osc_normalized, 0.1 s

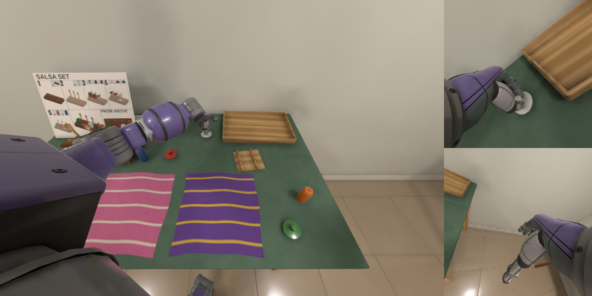R 458 -440 313, 0 0 -100, 100 0 0, 96, tips 15 -12 123, 21 106 124, 4 106 125, -13 107 122. L 602 377 30, 1 0 -100, -92 -39 -1, 7, tips 16 -36 125, 24 -57 125, 6 -59 126, -10 -41 63. Base. Head 28 48. Camera 137 37 536, 59 31 -74, 47 -88 0

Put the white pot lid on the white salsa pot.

[0.000, 0.000, 0.000, 0.000, 0.000, 0.000, -1.00, 0.000, 0.000, 0.000, 0.000, 0.000, 0.000, 0.000, 0.000, 0.000, 0.000, 0.000, 0.000, 0.000, 0.000, 0.000, 0.000, 0.000, 0.000, 1.00, 0.000, 0.000, 0.000, 0.000, 0.000, 0.000, 0.000, 0.000, 0.000, 0.000, 0.000, 0.000, 0.000, 0.000, 0.000, 0.000, 0.000]
